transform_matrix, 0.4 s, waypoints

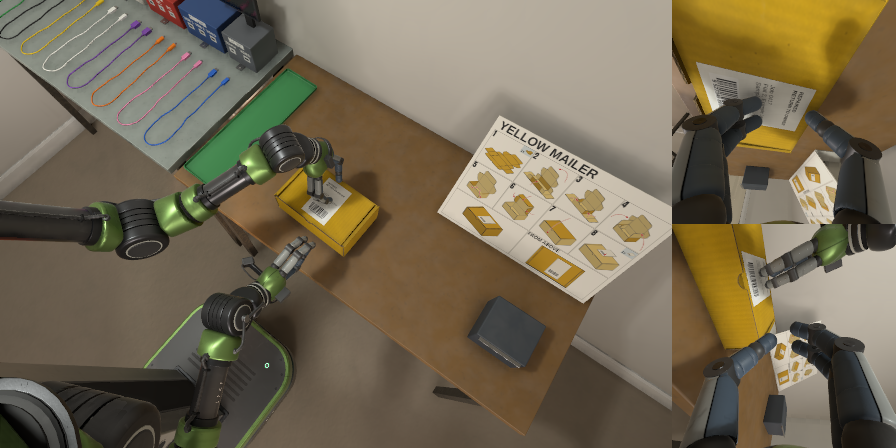R 462 -147 932, 99 -4 -11, 11 -1 99, 15, tips 0 -16 145, 12 15 146, -12 15 147. L 635 -87 896, 3 -31 -95, 99 10 0, 47, tips 0 32 145, 12 -32 146, -12 -32 147. Base. Camera 293 -381 1757, 29 24 -93, 61 -79 -2
right matrix: 0.037 0.106 0.994 0.462 0.999 -0.006 -0.037 -0.147 0.002 0.994 -0.106 0.932; gripper: 0.015; thumb: 0.000 -0.016 0.145; index: 0.012 0.015 0.146; middle: -0.012 0.015 0.147
left matrix: -0.099 0.995 0.030 0.635 0.946 0.104 -0.307 -0.087 -0.309 -0.002 -0.951 0.896; gripper: 0.047; thumb: 0.000 0.032 0.145; index: 0.012 -0.032 0.146; middle: -0.012 -0.032 0.147
base: 0.000 0.000 0.000

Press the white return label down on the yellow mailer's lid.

right matrix: 0.039 0.106 0.994 0.463 0.999 -0.005 -0.038 -0.147 0.001 0.994 -0.107 0.932
left matrix: -0.099 0.995 0.033 0.616 0.947 0.104 -0.305 -0.086 -0.307 0.001 -0.952 0.909; gripper: 0.048; index: 0.012 -0.032 0.147
